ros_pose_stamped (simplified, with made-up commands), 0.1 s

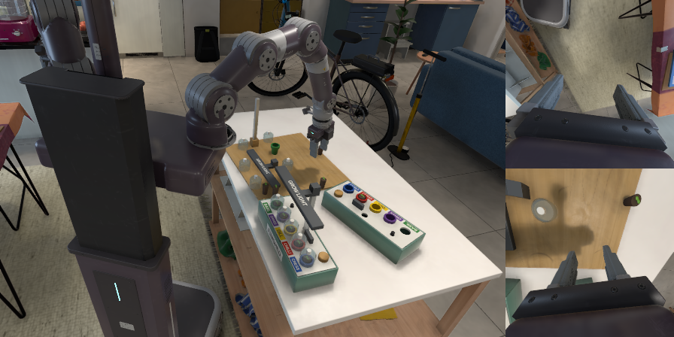R 446 -487 114, 15 -8 -99, 81 -57 16, 49. L 337 462 295, 0 0 -100, 0 100 0, 94. Base. Camera -691 -436 803, 80 14 -58, 22 -97 6
right_pose: {position: {x: 0.4465, y: -0.4868, z: 0.1144}, orientation: {x: 0.884, y: 0.459, z: 0.047, w: 0.068}}
right_gripper: {position: 0.0486}
left_pose: {position: {x: 0.3373, y: 0.4624, z: 0.2952}, orientation: {x: 0.000, y: -1.000, z: 0.000, w: 0.001}}
left_gripper: {position: 0.0940}
base: {forward: 0.0000, left: 0.0000, turn_left: 0.000}

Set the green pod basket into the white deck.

right_pose: {position: {x: 0.4797, y: -0.4393, z: 0.1143}, orientation: {x: 0.802, y: 0.592, z: 0.017, w: 0.078}}
left_pose: {position: {x: 0.3373, y: 0.4624, z: 0.2951}, orientation: {x: 0.000, y: -1.000, z: 0.000, w: 0.001}}
base: {forward: -0.0001, left: 0.0000, turn_left: 0.000}
